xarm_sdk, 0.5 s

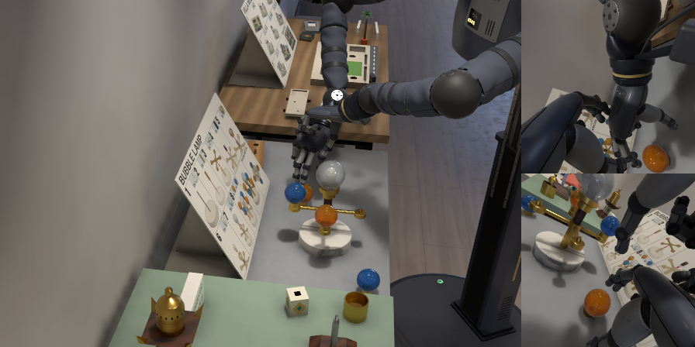R 489 -113 868, 22 23 -95, 80 52 31, 84, tips 15 -3 125, 24 96 125, 6 96 126, -10 40 66, -21 39 59. L 489 -109 970, 38 -3 -92, -32 93 -17, 65, tips 15 -8 124, 24 -91 125, 6 -85 125, -10 -40 66, -21 -39 60. Camera 1175 1263 1864, -31 -78 -54, -93 36 2
right.set_servo_cartesian([489.0, -113.4, 867.9, 162.0, -3.8, 124.5])
right.set_gripper_position(740)
right.move_thumb(15.1, -2.5, 124.6)
right.move_index(23.9, 96.1, 125.4)
right.move_middle(6.0, 96.1, 125.5)
right.move_ring(-9.8, 40.4, 65.9)
right.move_little(-21.0, 39.3, 59.3)
left.set_servo_cartesian([489.0, -108.7, 969.8, -169.7, 20.1, -157.2])
left.set_gripper_position(578)
left.move_thumb(15.1, -7.9, 124.4)
left.move_index(24.0, -91.2, 125.4)
left.move_middle(6.2, -85.3, 125.4)
left.move_ring(-9.8, -40.3, 66.0)
left.move_little(-21.0, -38.7, 59.6)

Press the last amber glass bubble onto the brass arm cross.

right.set_servo_cartesian([489.8, -113.4, 869.1, 162.3, -2.7, 124.5])
right.set_gripper_position(746)
right.move_thumb(15.2, -3.4, 124.6)
right.move_index(23.8, 96.0, 125.4)
right.move_middle(6.0, 96.2, 125.5)
right.move_ring(-9.8, 40.4, 65.7)
right.move_little(-20.7, 39.3, 59.4)
left.set_servo_cartesian([489.5, -97.4, 1029.2, -170.0, 19.5, -155.5])
left.set_gripper_position(583)
left.move_thumb(15.1, -5.9, 124.4)
left.move_index(24.7, -86.9, 125.6)
left.move_middle(6.2, -87.3, 125.4)
left.move_ring(-9.9, -40.6, 65.4)
left.move_little(-20.7, -38.6, 59.6)
